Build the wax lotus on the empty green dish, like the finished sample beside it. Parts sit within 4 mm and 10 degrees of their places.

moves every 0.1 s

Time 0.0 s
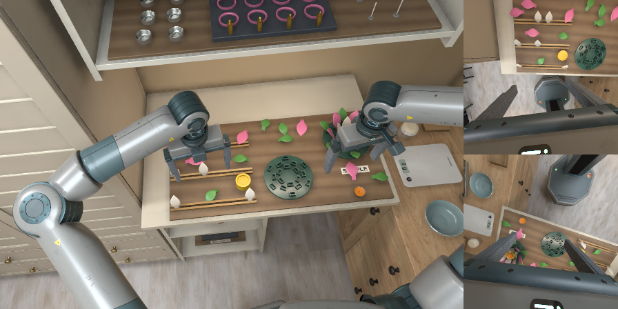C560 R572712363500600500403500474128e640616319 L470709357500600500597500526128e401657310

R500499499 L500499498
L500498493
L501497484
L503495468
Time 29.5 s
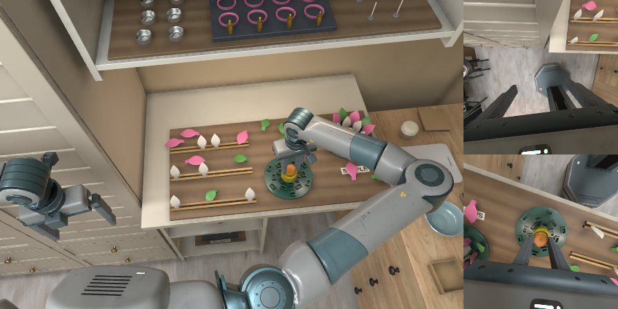C560 R537763386501600500403501474037e600681330 L399703316500600500597500526128e315644305

hold
hold
hold
R500500499499500499500
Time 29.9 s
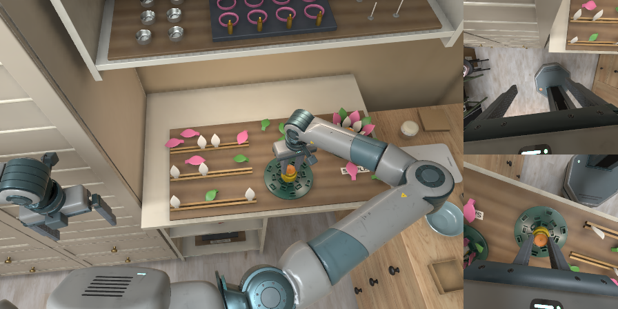C560 R537763386500600501404501474037e600682329 L399703316500600500597500526128e315644305

R500501499498500498500
R500502499498500498500
R499502499
R499503499
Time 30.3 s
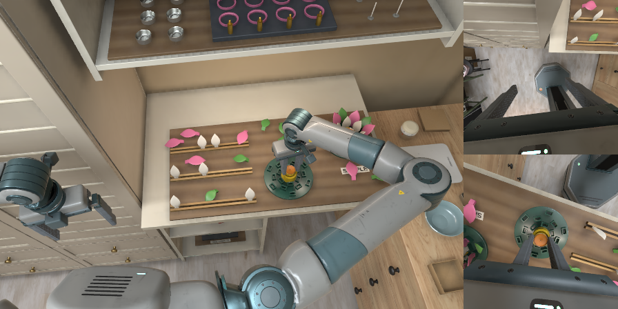C560 R537764386502600498404502474037e599681331 L399703316500600500597500526128e315644305

R500504499
R500503499
R500502499
R499501499
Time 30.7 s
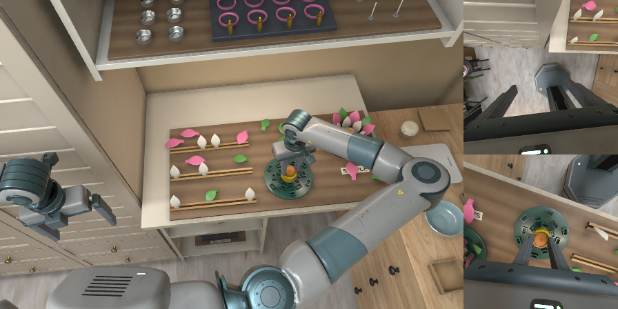C560 R538766386502600498404502474037e599682331 L399703316500600500597500526128e315644305

hold
hold
hold
R500499499500500500507
hold
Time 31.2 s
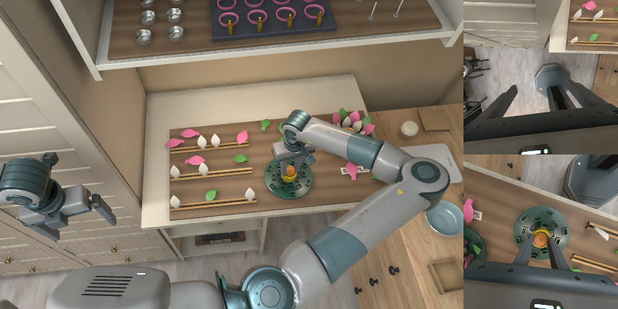C560 R537766386502600498404502474039e599682332 L399703316500600500597500526128e315644305

hold
hold
R499497498
R499493498
R497486498
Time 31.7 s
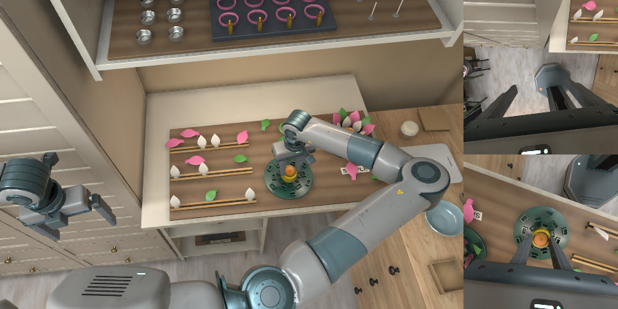C560 R537766386502600498404502474044e599682331 L399703316500600500597500526128e315644305

R489476497500503499500
R477468494500507500500
R457471487500514500500
R439480481500522500500e472483534
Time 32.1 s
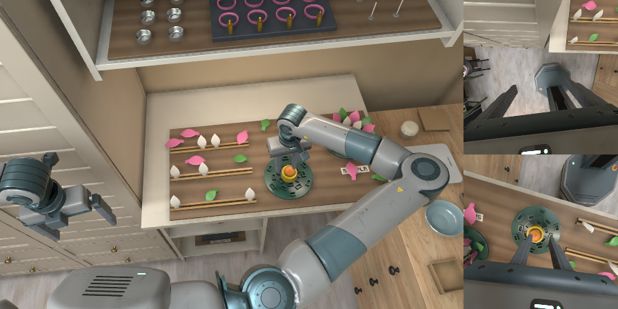C560 R531757384502600498402502481044e597679334 L399703316500600500597500526128e315644305

R427488477500528500500e462481543
R422493475501531500500e455482547
R422497474501533501500e449484547
R422500474500534501500e442488548
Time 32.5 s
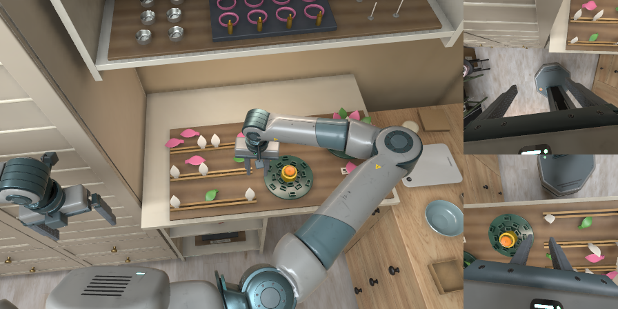C560 R505754378502600499401502515044e583673350 L399703316500600500597500526128e315644305

R422504474500534501500e437490547
R423508475500533502500e432494544
R428516477500529502500e433500539
R438523480500524502500
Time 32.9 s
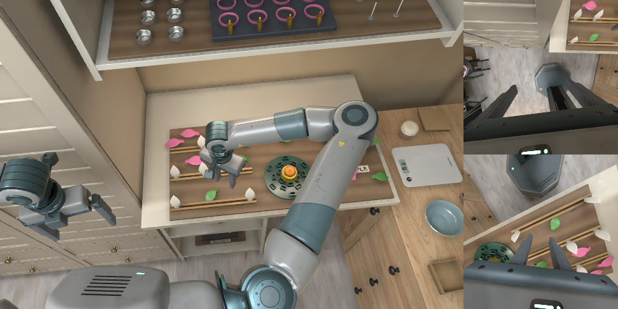C560 R479757371501600499414501551044e561670366 L399703316500600500597500526128e316644305

R458524486500516501500
R478521492500509501500
R493513496
hold
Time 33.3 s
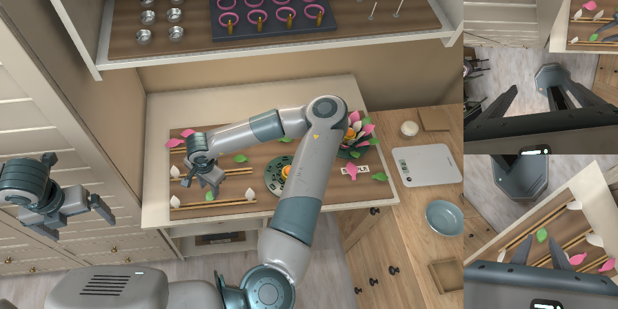C560 R468764367500600498423501563044e550673372 L398703316500600500597500526128e315644305

hold
hold
hold
hold
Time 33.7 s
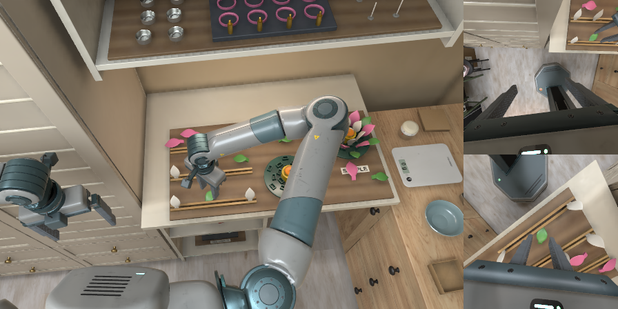C560 R468765367500600498423501563044e550674372 L399703316500600500597500526128e315644305

hold
R501499500
hold
hold
hold
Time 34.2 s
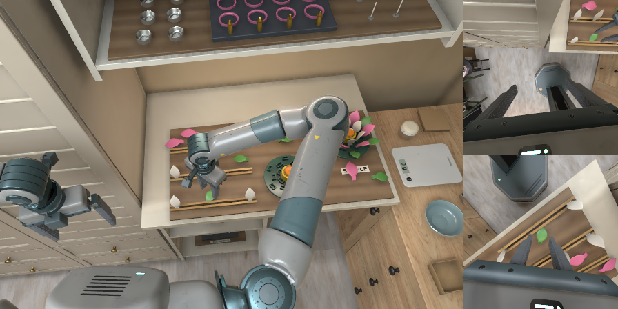C560 R468765368500600498423501563044e550674372 L399703316500600500597500526128e315644305

R504499504502502499479
R507500509504503498500
R511503515507505496500
R513505517509505495500
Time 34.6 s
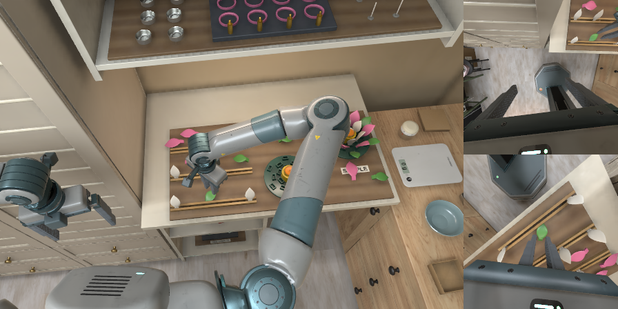C560 R470765370502600502425500566023e551674372 L399703316500600500597500526128e315644305

R511506513508504495500
R506506506
R502504501502501499500
hold
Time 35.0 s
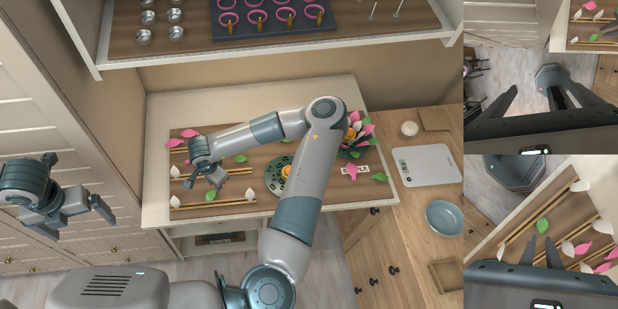C560 R473767374506599508427499568023e550674372 L399703316500600500597500526128e315644305

hold
hold
R501508500
R501516501e498508502
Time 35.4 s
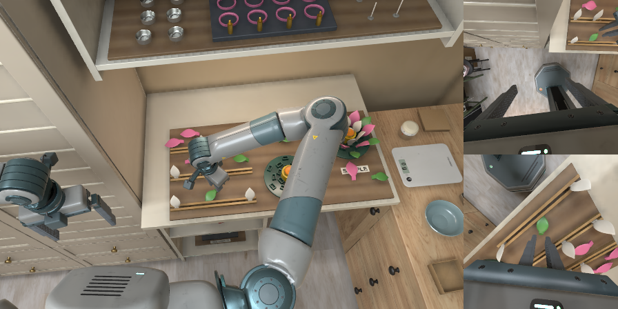C560 R473769374506599508427499568023e550675372 L399703316500600500597500526128e315644305

R502522501
R501522501
R501518500
R501513500
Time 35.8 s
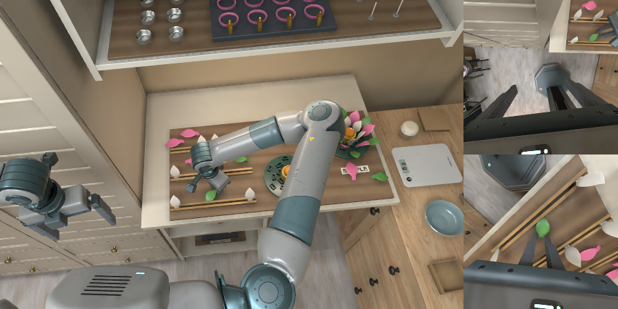C560 R474776374506599508427499568023e549679373 L399703316500600500597500526128e315644305

hold
hold
R500500499
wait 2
R500499499501500500497
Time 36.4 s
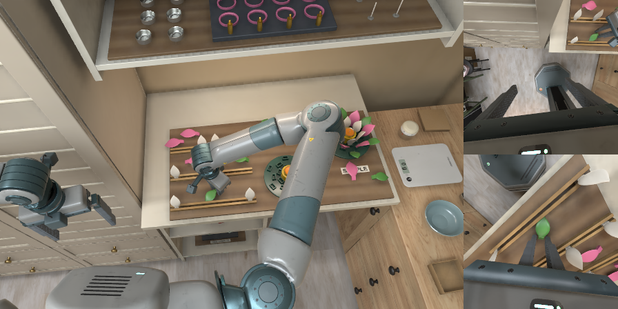C560 R474777375506599509427499568023e549680373 L399703316500600500597500526128e315644305

R500499499501500500496
R500499499500500500497
hold
R500499499500500500497
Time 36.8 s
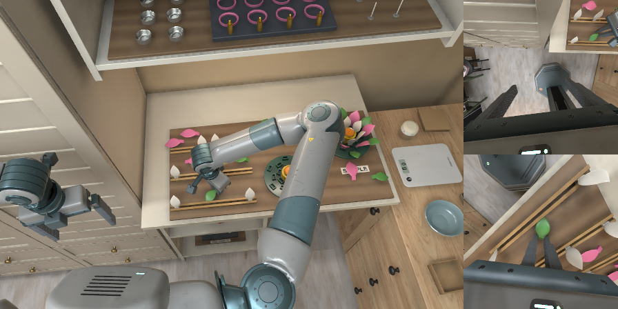C560 R474777375506599509427498568017e549680373 L399703316500600500597500526128e315644305

hold
R500499499500500500497
hold
R500499499
hold
R500496499
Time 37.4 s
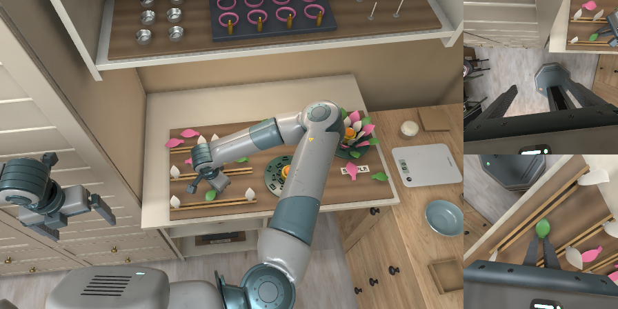C560 R474777375506599509427498568014e549680373 L399703316500600500597500526128e315644305

R500491500
R508485505
R523480513
R537486518500500499500e534490484
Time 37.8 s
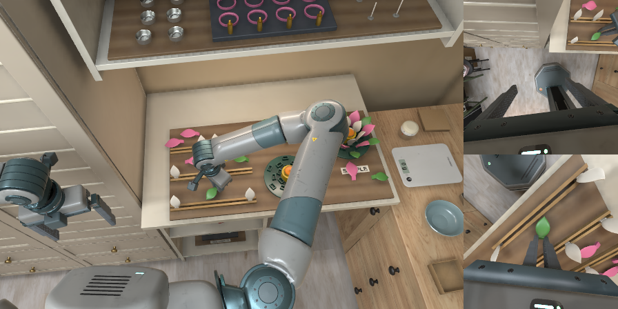C560 R476774376506599509427499568014e552678372 L398703316500600500597500526128e315644305

R544500519499500498500
R538512514
R523516508
R509512503
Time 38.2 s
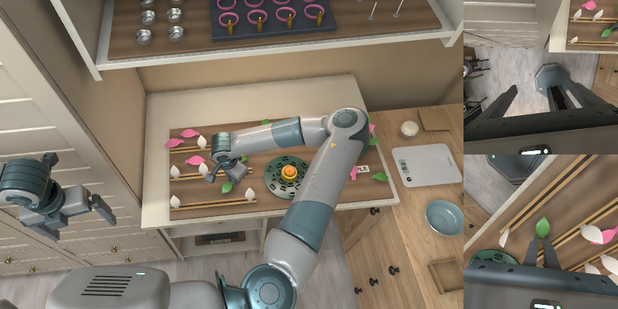C560 R489775381507599508427500568014e563678366 L399703316500600500597500526128e315644305

hold
hold
R500499499
hold
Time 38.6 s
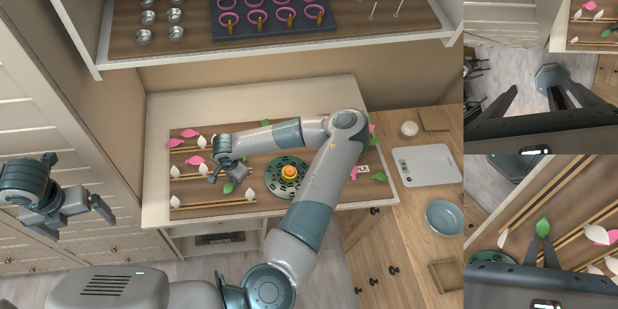C560 R490777382508599508427500568014e563679366 L399703316500600500597500526128e315644305

hold
R500499499500500500510
hold
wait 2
R500498499
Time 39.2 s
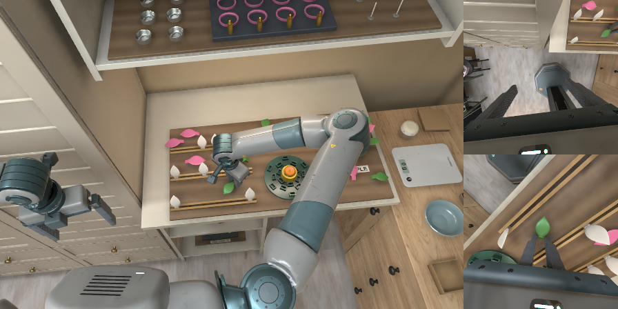C560 R490777382508599508427501568024e563679366 L399703316500600500597500526128e315644305

R499494499
R498486497501500500500
R494473493504500497500
R489464487508500493500
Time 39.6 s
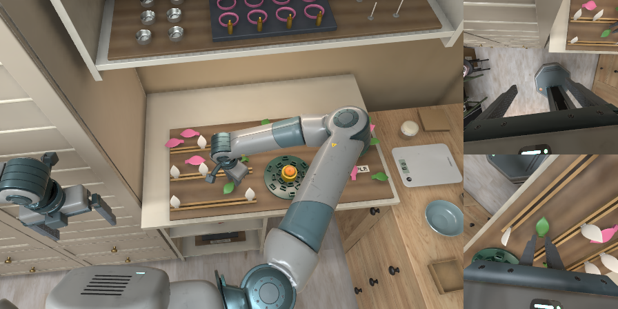C560 R489772381509599510427500568024e563677366 L399703316500600500597500526128e315644305

R481467478514500488500e449474521
R476478473517500485500e428478528
R482493479514500488500
R491504489509500492500
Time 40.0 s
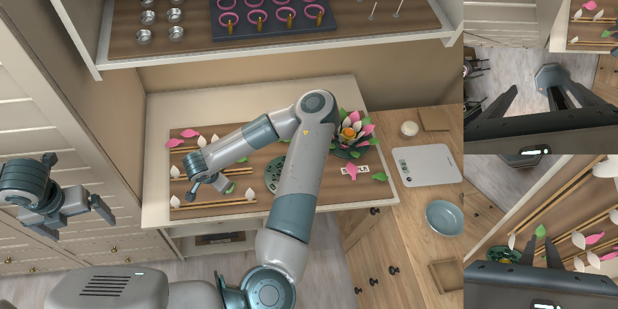C560 R482765374524594526427500568024e544670374 L398703316500600500597500526128e315644305

R499507496
R502505499
hold
hold
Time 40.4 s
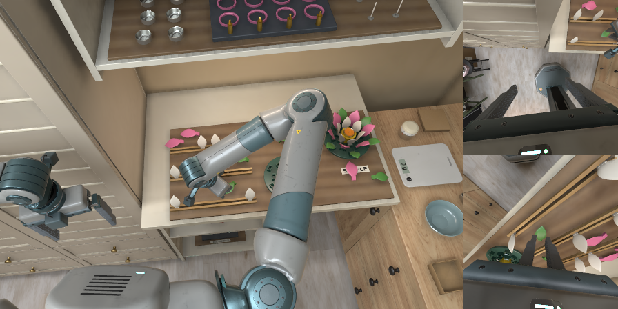C560 R482767373526593528427500568024e539671376 L399703316500600500597500526128e315644305

hold
hold
hold
R501499499500500500520
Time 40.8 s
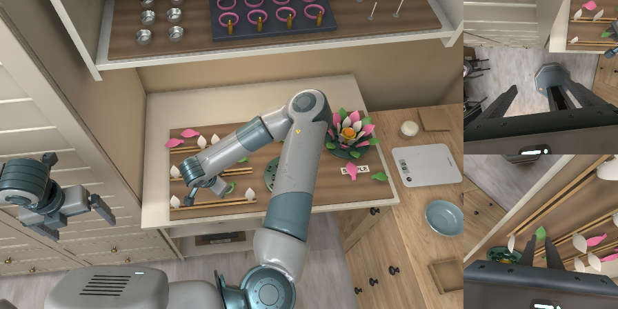C560 R482767373526593528427500568024e539671376 L399703316500600500597500526128e315644305

hold
hold
hold
R501504500
R503512503
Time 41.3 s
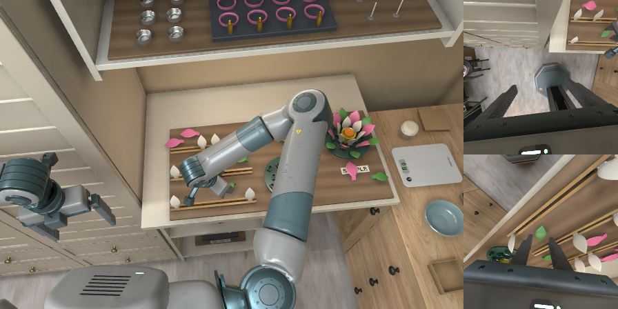C560 R482767373526593528427500568044e540672376 L399703316500600500597500526128e315644305

R506519505
R507521505500499500500
R506519505
R504514503
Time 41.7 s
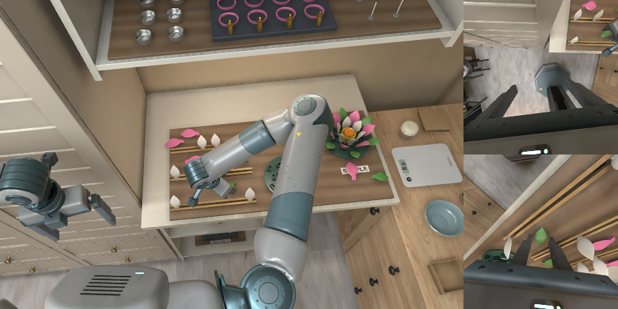C560 R484774375526593528427500568044e541676376 L399703316500600500597500526128e315644305

R503509502
hold
hold
hold
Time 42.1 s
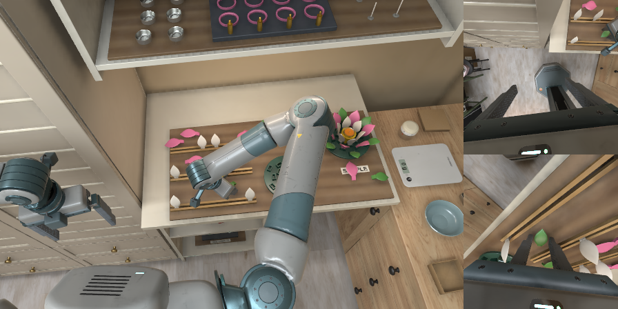C560 R485776376526593528427500568044e542678376 L399703316500600500597500526128e315644305

R500499499500500500497
R500499499500500500496
R500499499501500500497
hold
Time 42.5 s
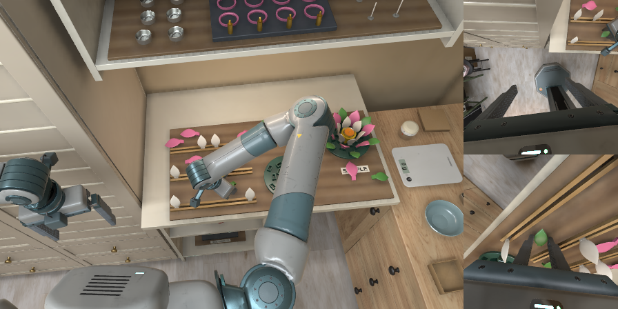C560 R485776376526592528426500568037e542678376 L399703316500600500597500526128e315644305

R500499499500500500497
hold
R500499499500500500497
hold
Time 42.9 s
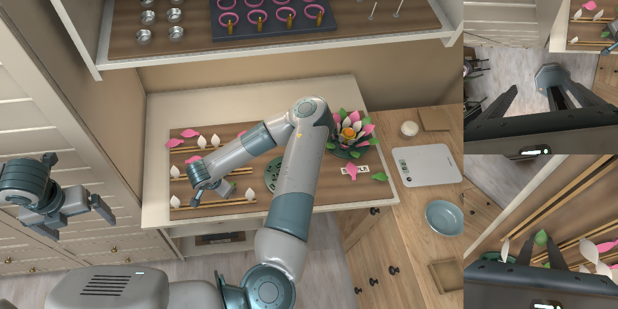C560 R485776376526593528427500568033e542678376 L399703316500600500597500526128e315644305

hold
R500494499
R501487499500500501500
R501473499498501503500e514481493
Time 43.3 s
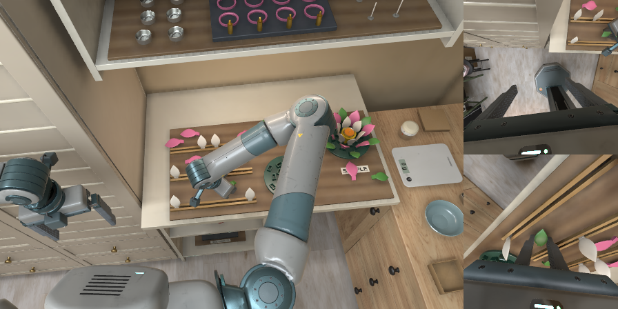C560 R485774376525593528426500568033e542677376 L399703316500600500597500526128e315644305

R504460499495502506500e529472486
R513451498490504512500e559470472
R525448497485506518500e585478456
R538459496481507522500e599492442
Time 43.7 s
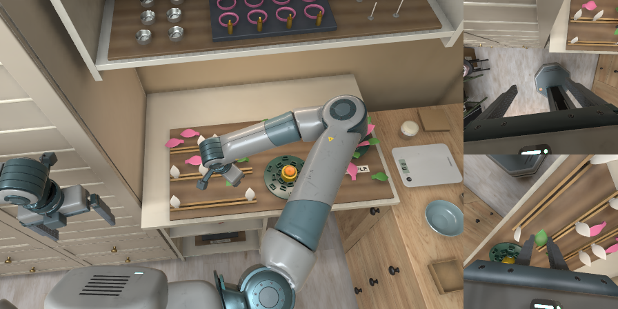C560 R490758376512598515430497572033e559668367 L398703316500600500597500526128e315644305

R548472496478507524500e600510432
R555489496477507525500e590526428
R559502496476508525500
R555515496478507523500
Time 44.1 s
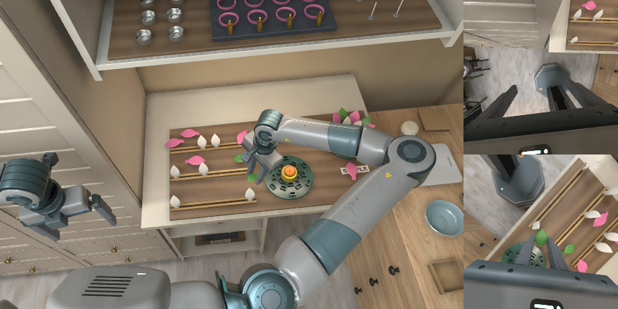C560 R509755374482598489438497578033e591674342 L399703316500600500597500526128e315644305

R548526496481506519500
R533528496487504512500
R517522497493502506500
R505513498
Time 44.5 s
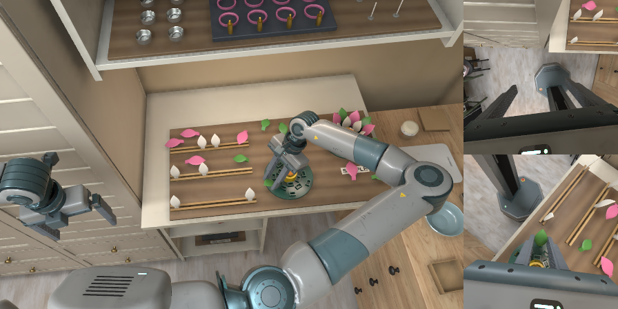C560 R519763373467591476442500581033e600683329 L399703316500600500597500526128e315644305

hold
hold
hold
R500499499
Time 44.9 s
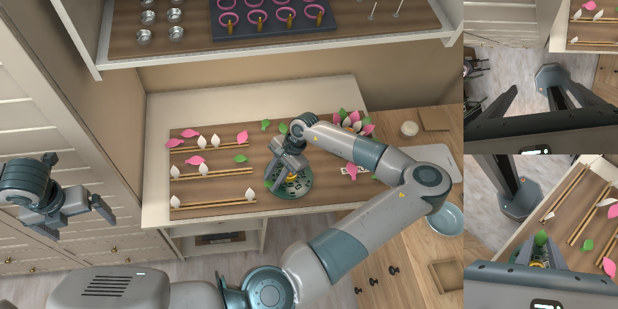C560 R519764373467591476442500581033e600683329 L399703316500600500597500526128e315644305

hold
hold
R499500499500500501500
R499503498
R500507498
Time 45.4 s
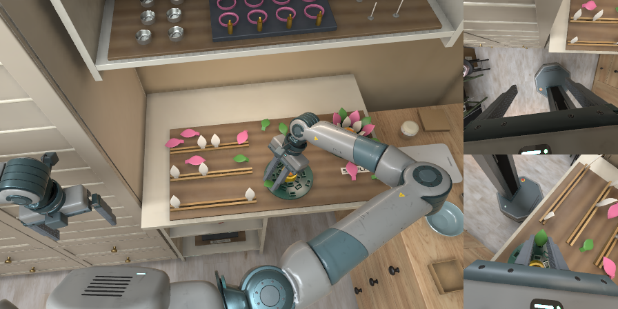C560 R519765373466591476442499581033e600684329 L399703316500600500597500526128e315644305

R500510498500500501500
R500510499
R499508499
R499504499501500500500
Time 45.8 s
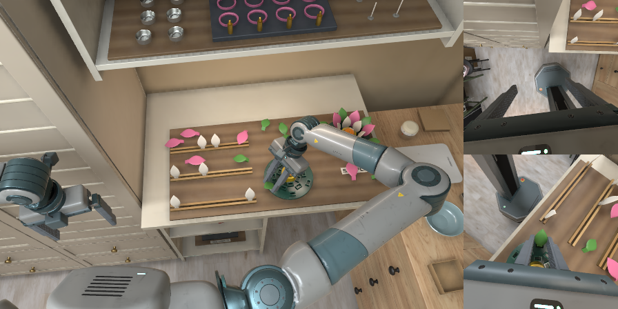C560 R520768373465591476442499581033e600685330 L399703316500600500597500526128e315644305

hold
hold
hold
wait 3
R499498498
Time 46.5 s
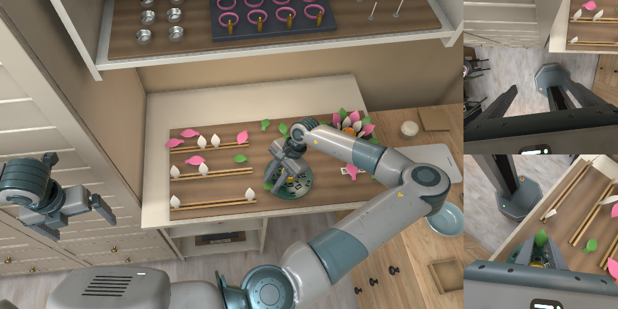C560 R520769373465591477442498581033e600685329 L399703316500600500597500526128e315644305

hold
hold
hold
R499499499500500500510
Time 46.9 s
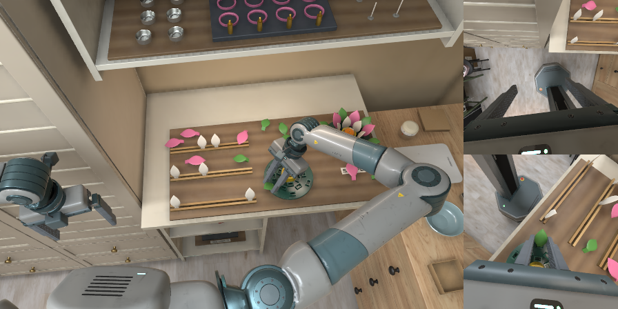C560 R519769373465591477442498581033e600685329 L399703316500600500597500526128e315644305

hold
hold
hold
R500498499
R501494500
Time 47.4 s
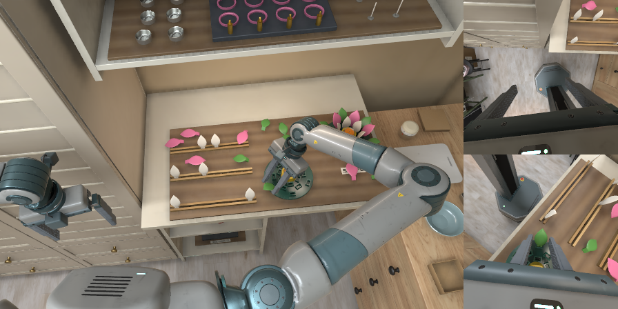C560 R519769373465591477442499581043e600685330 L399703316500600500597500526128e315644305

R502487503500501499500
R500477509500504495500
R494471517500508489500e483481522
R479475528500515480500e464473545
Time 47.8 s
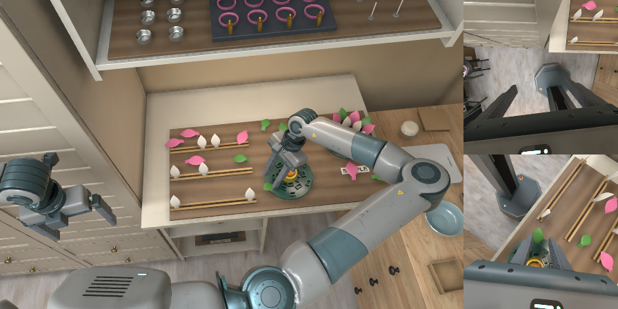C560 R519762377471593478447503584043e599682331 L399703316500600500597500526128e315645305

R466484535501521472500
R458494538503525468500
R457500538506527467500
R458503537509528468500
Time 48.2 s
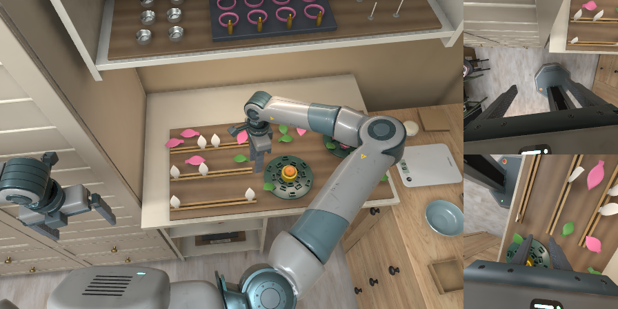C560 R506760391501599484477516596043e578671354 L399703316500600500597500526128e315645305

R458505536512528469500
R459509535513525472500e400485548
R463512532512521476500
R476514522509514484500
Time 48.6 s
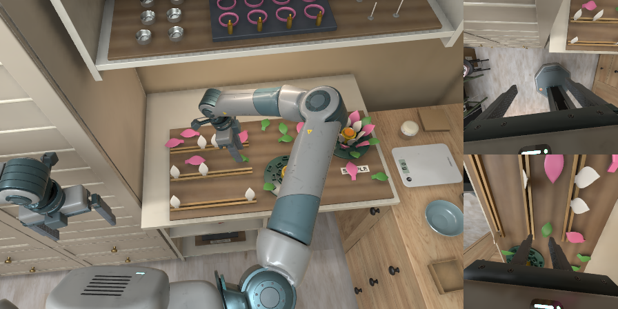C560 R493763403530595491509507599043e546665372 L399703316500600500597500526128e316644305

R489513511506508491500
R499509502
hold
R502500499
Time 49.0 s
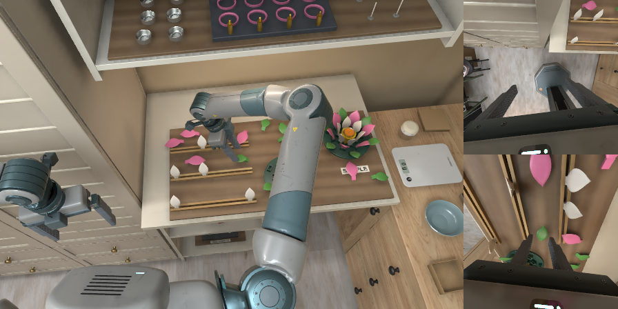C560 R492767405535594493514502599043e538667375 L399703316500600500597500526128e315644305

hold
hold
hold
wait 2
R501499499
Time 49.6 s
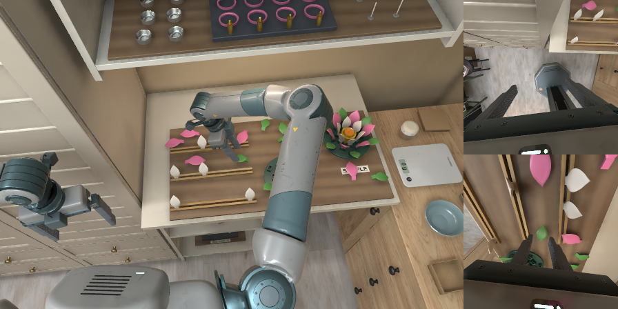C560 R492766405534594493514502599043e538667375 L399703316500600500597500526128e315644305

hold
R501499499
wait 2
R501501499
R503508500502502498500
R505517500502503497500
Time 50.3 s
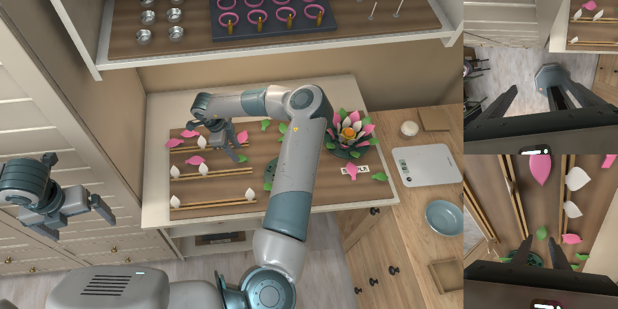C560 R492767405535593493514502599043e538667375 L399703316500600500597500526128e315644305

R506522500502502497500
R507522499
R506517498
R505511498e503512501
